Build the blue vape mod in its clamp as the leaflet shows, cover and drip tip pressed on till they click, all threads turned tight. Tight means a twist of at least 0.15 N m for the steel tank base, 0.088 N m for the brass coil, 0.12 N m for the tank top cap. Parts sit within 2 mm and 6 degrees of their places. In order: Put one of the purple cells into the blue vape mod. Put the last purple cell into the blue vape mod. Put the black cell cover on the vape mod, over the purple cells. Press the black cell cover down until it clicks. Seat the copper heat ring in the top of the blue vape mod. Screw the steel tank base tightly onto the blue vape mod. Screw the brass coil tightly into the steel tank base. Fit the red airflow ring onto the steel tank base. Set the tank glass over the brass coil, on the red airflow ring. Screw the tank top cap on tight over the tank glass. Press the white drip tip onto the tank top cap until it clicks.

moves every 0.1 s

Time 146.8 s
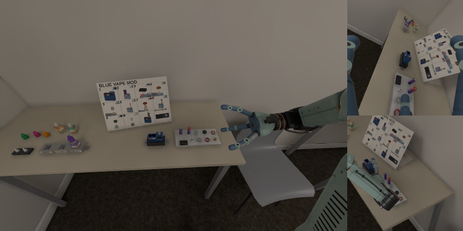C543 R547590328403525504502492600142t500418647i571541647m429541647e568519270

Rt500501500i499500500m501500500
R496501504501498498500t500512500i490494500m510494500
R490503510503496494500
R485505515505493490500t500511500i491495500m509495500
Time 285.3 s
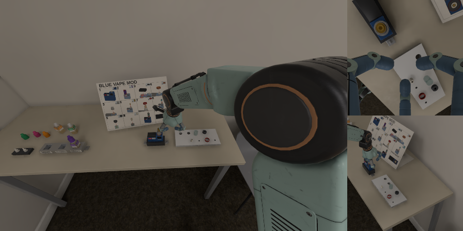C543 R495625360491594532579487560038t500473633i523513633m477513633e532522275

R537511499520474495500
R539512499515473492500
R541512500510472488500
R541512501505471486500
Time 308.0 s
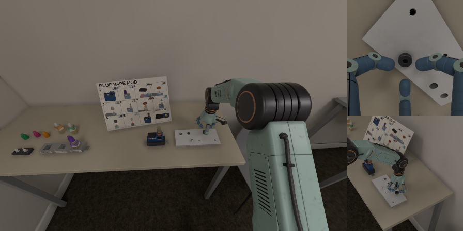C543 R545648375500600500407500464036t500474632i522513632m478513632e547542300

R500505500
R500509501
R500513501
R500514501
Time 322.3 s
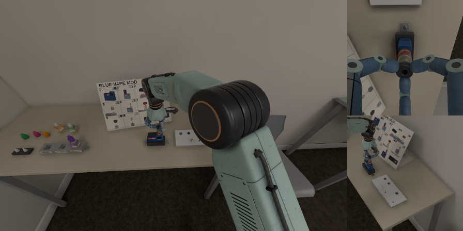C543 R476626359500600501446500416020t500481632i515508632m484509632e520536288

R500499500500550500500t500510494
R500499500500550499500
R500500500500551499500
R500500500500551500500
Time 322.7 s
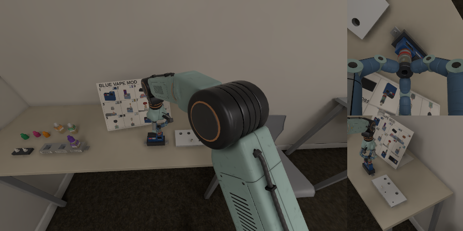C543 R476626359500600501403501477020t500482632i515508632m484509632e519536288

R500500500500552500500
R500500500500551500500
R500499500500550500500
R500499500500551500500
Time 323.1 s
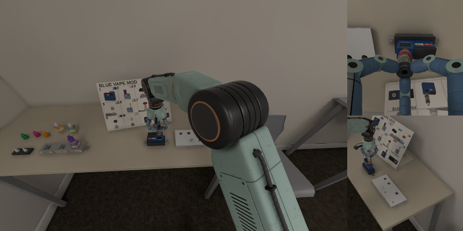C543 R476626359500600500415500552020t500482632i515508632m484509632e519536288

R500500500500551500500
R500500500500551500500
R500500500500551500500
R500500500500551500500
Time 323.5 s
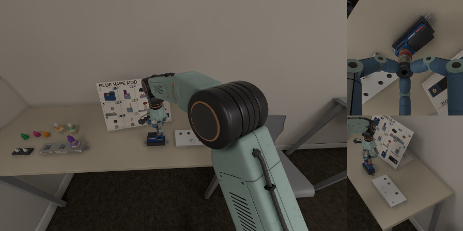C543 R476626359500600500475500597020t500482632i515508632m484509632e519537288

R500500500500551499500
R500499500500551499500
R500499499501550500500
R500500499501551500500
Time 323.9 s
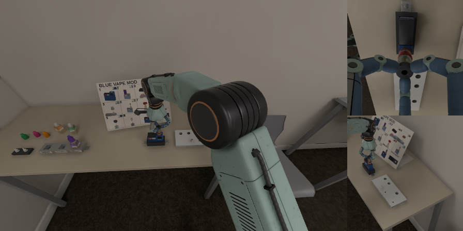C543 R476626359500600500550500586020t500482632i515508632m484509632e519537288

R500500500500551500500
R500500500500550500500
R500500500500551500500
R500499500500551500500
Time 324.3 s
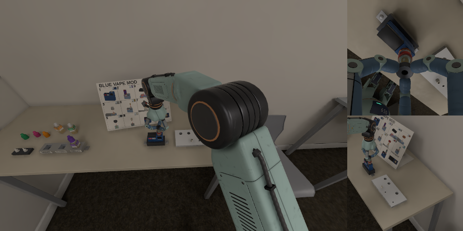C543 R476626359500600500596500526020t500482632i515509632m484509632e519537288

R500500500500551500500
R500500500501551499500
R500499500501551499500
R499499500500546500500
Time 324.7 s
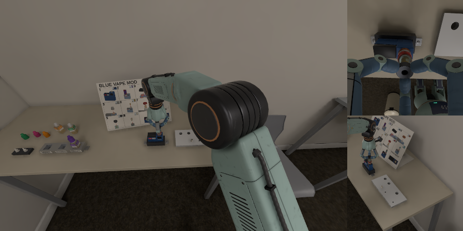C543 R476626359500600500591500459020t500482632i515508632m484509632e519537288

R500500500500529500500
hold
Rt500508495i487493492m513494491
Rt500506496i490495494m511496493
Rt500505497i492496495m508497495
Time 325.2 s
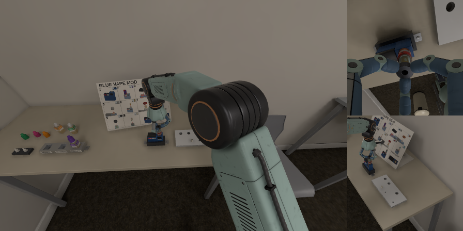C543 R476626359500600500572500430020t500482632i515509632m484509632e519537288

R500499500500498500500t500502499i497498499m503499499
R500499500500495500500t500499500i501500500m499500500
R500500500500485500500t500497500i502501500m497501500
R500500500500472500500t500495500i504502500m496502500
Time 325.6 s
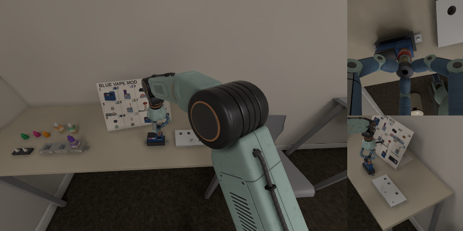C543 R476626359500600500579500439024t500480632i517510633m483510632e519537288

R500500500500459500500i503502499
R500500500500449501500t500498500
R500500500499445501500t500499500i502501500
R500500500500445500500m499501500
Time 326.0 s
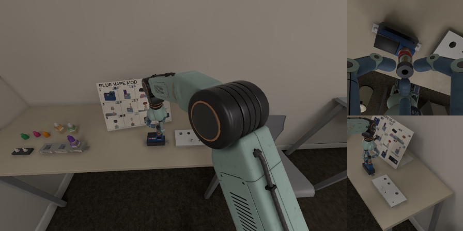C543 R476626359500600500600500507031t500476632i520511632m480511632e519537288

R500500500500445500500
R500500500500444500500i501501500
R500500500500444500500
R500500500499444500500
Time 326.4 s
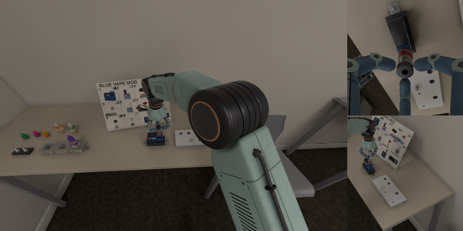C543 R476626359500600500562500579032t500476632i521512632m479512632e519536288

R500500500499444500500
R500500500500444501500
R500500500500444501500
R500500500500444500500
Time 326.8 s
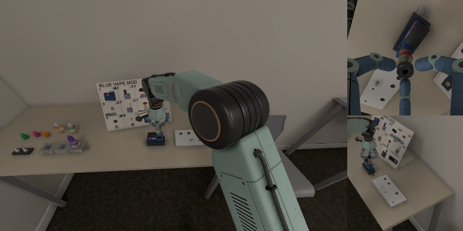C543 R476626359500600500481500598033t500476632i521512632m479512632e519536288

R500500500500444500500
R500500500499444500500
R500500500499445500500
R500501500500445500500
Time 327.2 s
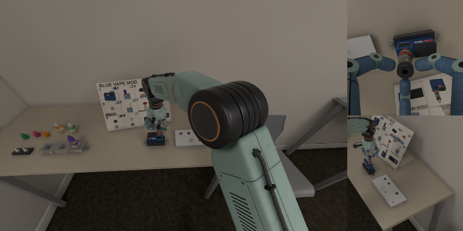C543 R476626359500600500414500551033t500476632i521512632m479512632e519537288

R500500500500444500500
R500500500500444500500
R500500500500444500500
R500500500500445500500
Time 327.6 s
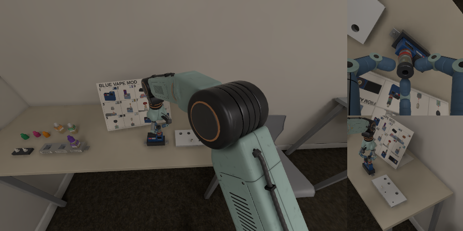C543 R476626359500600500405500468033t500476632i521512632m479512632e519537288

R500500500500444500500
R500500500499444501500
R500500500499444501500
R500500500500444500500
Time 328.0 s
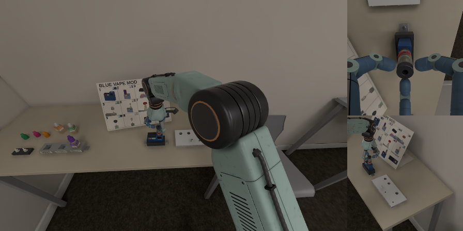C543 R476626359500600500462500408033t500476632i521512632m479512632e519537288

R500500500500444500500
R500500500500448500500
R500500500500468500500
R500500500500489500500
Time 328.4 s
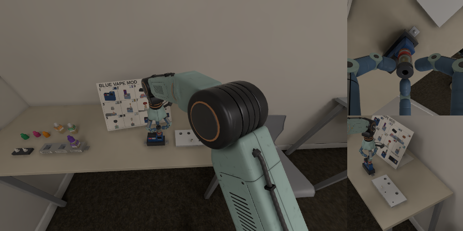C543 R476626359500600500530500405033t500476632i521512632m479512632e519537288

hold
R500500500
Rt500505500i496498500m504498500
hold
R500500500500502500500i496498500m504498500
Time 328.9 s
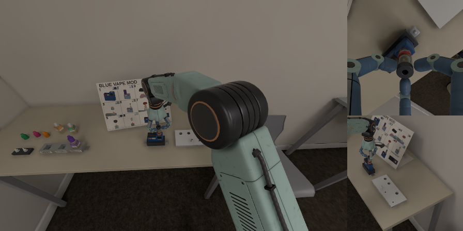C543 R476626359500600500532500405027t500479632i519511632m481511632e519537288

R500500500500506500500t500503500i496497500m504498500
R500500500500511500500t500498500i496497500m504498500
R500500500500522500500t500499500i500499500m500499500
R500500500500532500500t500503498i494497496m506496496
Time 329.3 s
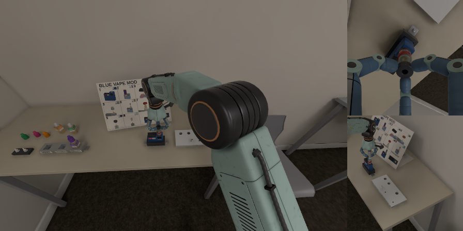C543 R476626359500600500518500402023t500479632i517509633m484510633e519537288

R500500500501541500500t500509495i489495492m511493492
R500500500501547500500t500511493i485493489m514491489
R500500500500550500500t500511494
R500500500500551500500t500510494
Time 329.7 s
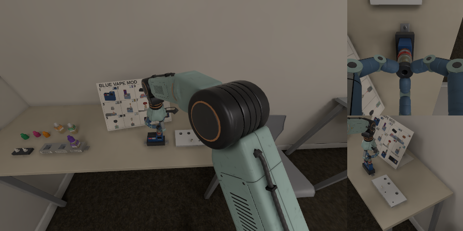C543 R476626359500600500447500415020t500481631i515509631m485509632e519536288

R500500500500551499500
R500500500500551499500m514492490
R500499500500551500500
R500499500500551500500
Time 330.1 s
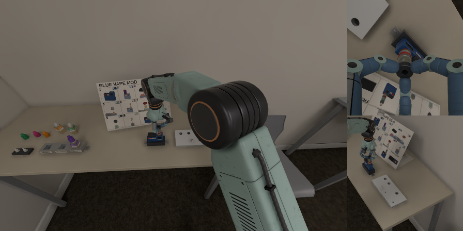C543 R476626359500600500403500477020t500481631i515509631m485509632e519537288

R500500500500551500500
R500500500500551500500
R500500500500551500500
R500500500500550499500
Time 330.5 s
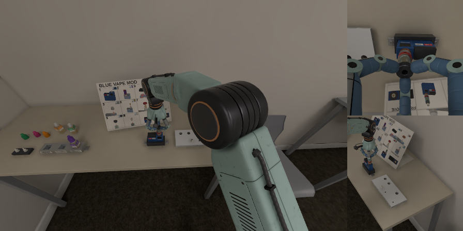C543 R476626359500600500414500552020t500481631i515509631m485509632e519537288

R500500500500551499500
R500500500500551500500
R500500500501552500500
R500500500500551500500
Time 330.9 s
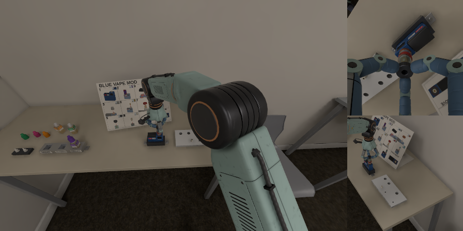C543 R476626359500600500476500597020t500481631i515509631m485509632e519537288

R500500499500550500500
R500500500500550499500
R500500500500551499500
R500500500500551500500
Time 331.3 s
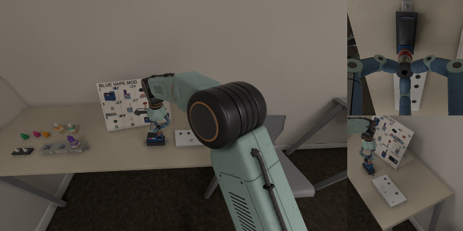C543 R476626359501600500550500587020t500481631i515509631m485509632e519537289

R500499499501551500500
R500499499501551500500
R500500500500550500500
R500500500500551500500
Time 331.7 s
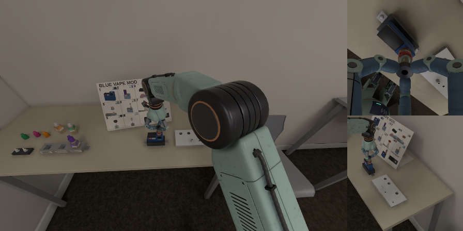C543 R476626359500600500593500536020t500481631i515509631m485509632e519537288

R500500500500551499500i487492491m513491490
R500500500500551499500
R500500500500551500500
R500499500501547500500
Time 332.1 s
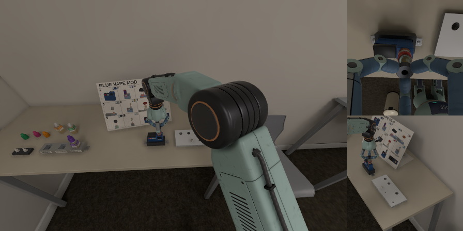C543 R476627359500600500587500452020t500481631i515509631m484509632e519537288

R500499500501530500500
R499500500500510500500
hold
R500500500
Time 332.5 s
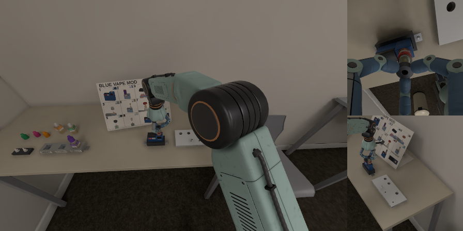C543 R476627359500600500572500430020t500481631i515509631m484509632e519537288

Rt500507496i490494494m510493493
R500499500500498500500t500502499i496498498m504497498
R500499500500495500500t500499500i501500500m499500500
R500500500500485500500t500497500i503502500m497502500
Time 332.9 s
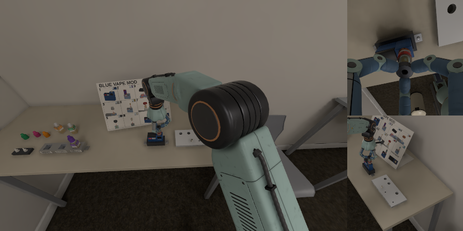C543 R476626359500600500576500435023t500480632i516509632m483509632e519537288

R500500500500473500500t500496500i504502500m496503500
R500500500500460500500
R500500500500450500500
R500500500500446500500t500499500i502501500m498501500
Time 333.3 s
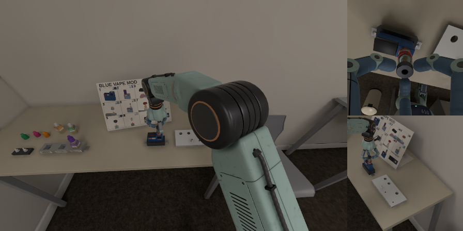C543 R476626359500600500600500495030t500477632i520511632m480511632e519537288

R500500500500445500500
R500500500499446500500
R500500500499446500500t500499501i501501501
R500500500500446501500
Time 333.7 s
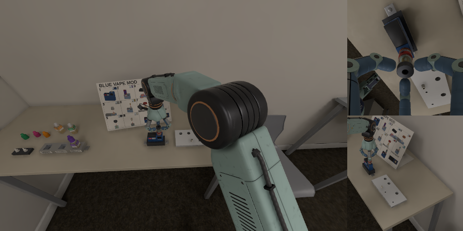C543 R476626359500600500578500562032t500476632i521512632m479512632e519537288

R500500500500446501500
R500500500500446500500
R500500500500446500500
R500500500499446500500
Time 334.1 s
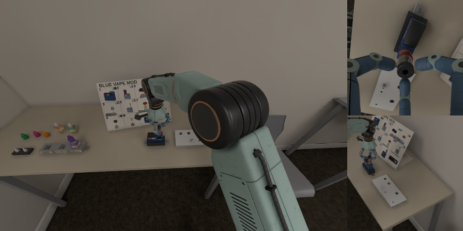C543 R476626359500600500497500600033t500475633i521512633m479512632e519536288

R500500500499446500500
R500500500500446500500
R500500500500446500500
R500500500500446500500
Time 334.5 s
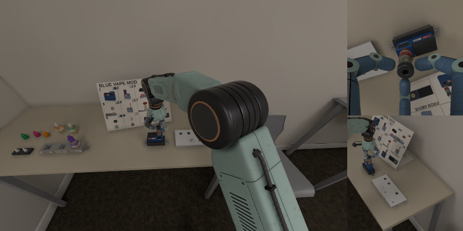C543 R476626359500600500424500565033t500475633i521512633m479512632e519537288

R500500500500446500500
R500500500499446500500
R500500500499449500500
R500500500500468500500
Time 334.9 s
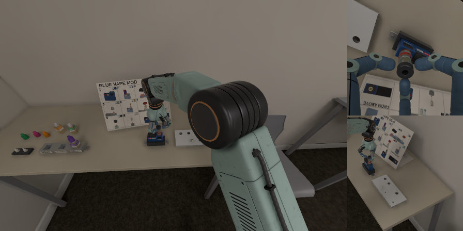C543 R476626359500600500400500495033t500475633i521512633m479512632e519537288

R500500500
R500500500500499500500
hold
Rt500506500i496497500m504498500
hold
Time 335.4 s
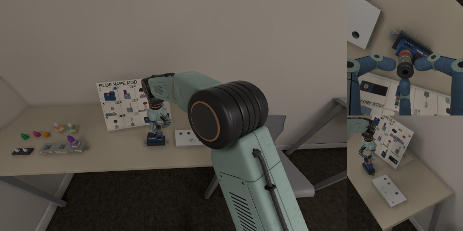C543 R476626359500600500400500491032t500476633i521512633m479512632e519537288

R500500500500502500500i495497500
R500500500500506500500t500503500i495497500m504498500
R500500500500511500500t500498500i495498500m500500501
R500500500500521500500t500502498i494497496m505497497
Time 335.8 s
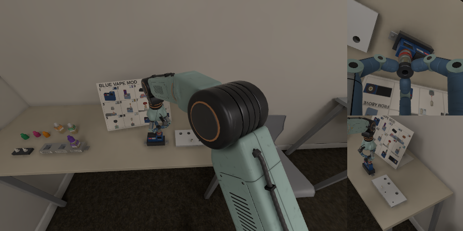C543 R476626359500600500400500504023t500480633i516509634m482510633e519537288

R500501500500531500500t500507494i489494491m511493492
R500501500500538500500t500510494i487493490m514492490
R500500500500541500500t500507496i490495493m511493493
R500499500501541500500t500508495i488495492m512493492
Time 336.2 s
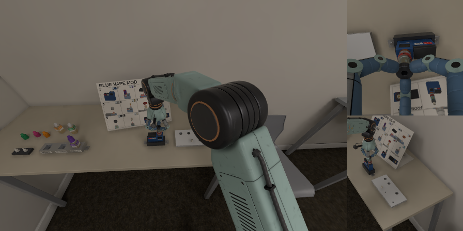C543 R476627358500600500419500558020t500481631i515507632m484510632e519537288

R500499500501541500500t500509495i487494491m513492491
R500499500500542500500t500510494i486494490m514491490
R501499500500541500500
R501499500500541500500
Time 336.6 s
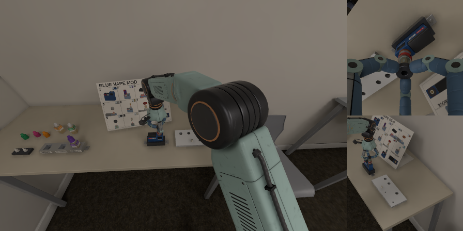C543 R476627358500600500469500595020t500482631i515507632m484510632e519537288

R500499500500540500500
R500500500500536500500
R500500500500533500500t500506496i490496494m510493493
R501499500500531500500i490497494
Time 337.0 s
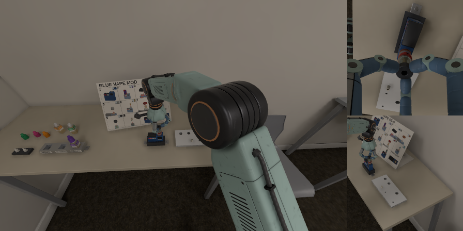C543 R476627359500600500522500597020t500482631i515507632m484511632e519537288

R501499500500530499500
R500500500500530499500t500507496i488497493m510491493
R500500500500529500500t500509495i486496491m511490491
R500500499500522500500t500510494i484496490m512488490
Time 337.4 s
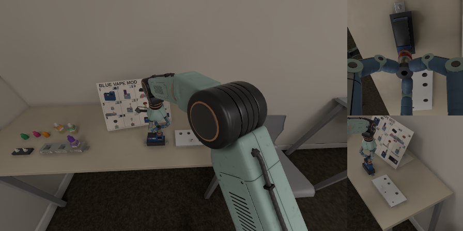C543 R476627359500600500561500579021t500482631i516505632m486513632e519537289

R500500499500514500500i484498490
R500500499500511500500m511486490
R500500500500496500500i483498490
hold
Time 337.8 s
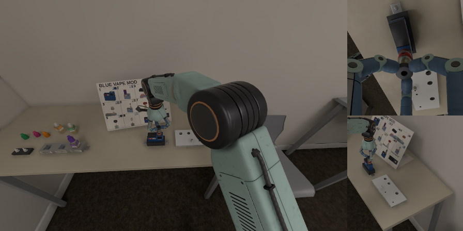C543 R476627359500600500564500577020t500482631i515506631m484512632e519537288

hold
Ri484498491
hold
R500500500500504500500
R500500500500511500500i484499491m512486489
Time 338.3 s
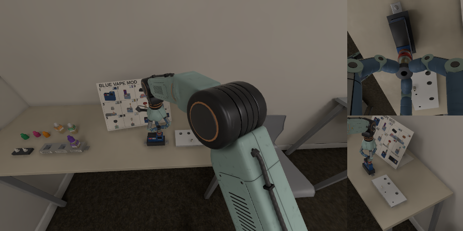C543 R476627359501600500567500574020t500482631i515506632m484512632e519537289

R500500500500513500500
R500500500500508500500
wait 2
Rt500508495i487498492m511490491
Rt500503498i495500497m504495497
